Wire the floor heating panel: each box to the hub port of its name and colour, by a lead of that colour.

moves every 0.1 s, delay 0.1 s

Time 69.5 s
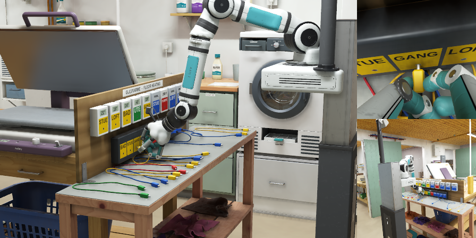C510 R463629794429564530570568522039t500528601i509514637m516522608r484522609l487502642e537493781

R500499504500490501500
R500499504500490501500
hold
hold
hold
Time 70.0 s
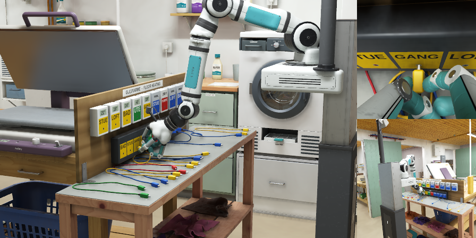C510 R463629795426563521566568531039t500528600i508514637m516522608r484522609l487501642e537492786

Ri508495502l492497500
Ri506492501l493496500
Ri506491501l493495500
R501500501500499500500i508493503l493496499
Ri513497505l494499500
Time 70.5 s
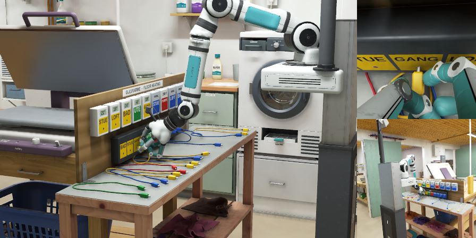C510 R463629795425563521566568531039t500528601i514506638m516522608r483522609l480497642e537492786

Ri509498505l498500501
Ri506496505l501500502
Ri504494505
Ri504492505
Ri505490505
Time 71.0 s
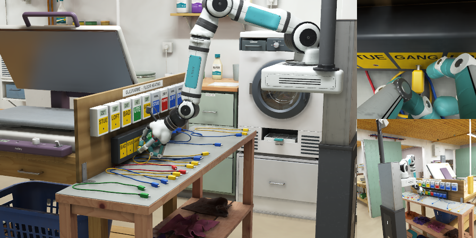C510 R463629795425563520566568531039t500528600i521504643m516522608r484522609l478496643e537492786

Ri506489505
R498500500i508489505
R499500500500501500500i510488506
R503503498500505500500i511489505
R507505496500510501500i513490505
R511507495500513501500i512494503
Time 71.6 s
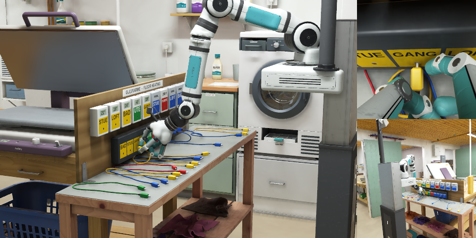C510 R464630794426564523568568529039t500528600i523499646m516522608r484522608l478496643e537492784

R512507495500513500500i507502500
R509505497500508500500i495505498l501499501
Ri489502498l502498502
R502501501500501500500i488499499l502498502
Ri492498500l502499502
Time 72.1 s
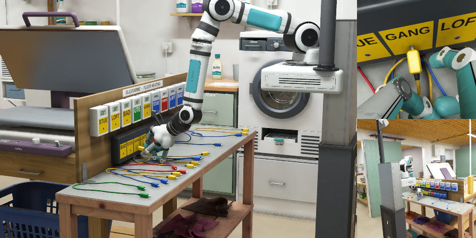C510 R468632793431563535571568517039t500528600i528497647m516522608r484522608l479495644e537495778

Ri495498500
Ri491500500l508502500
Ri491501499l508502500
Ri490502498l509503499
Ri489503497l511503497
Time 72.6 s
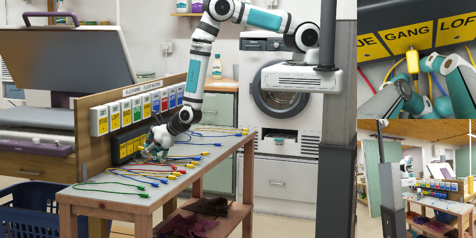C510 R468632793431563535571568517039t500528600i516495647m516522608r484522608l485495646e537495777

Ri490502497l512504495
Ri489502496
Ri487503494
Ri490503494
Ri493502495
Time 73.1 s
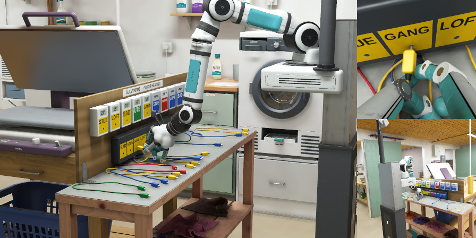C510 R468632793431563535571568517039t500528601i506498645m516522608r484522608l494499644e537495777

Ri495501496
hold
hold
Ri507496501l493496501
hold
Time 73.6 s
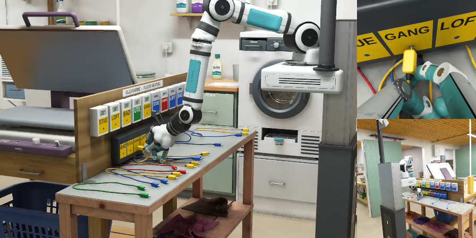C510 R468632793431563535571568517039t500528600i507499645m516522608r484522608l494500644e537495777

Ri508496501l492496502
Ri510496502l490496503
Ri507498501
Rl495498501
hold
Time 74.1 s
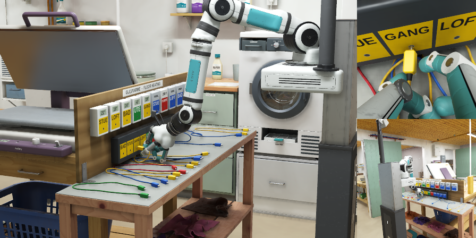C510 R468632793431563535571568517039t500528601i518494646m516522608r484522608l482494647e537495777

hold
hold
R501498497
R502496494
hold
R501499499
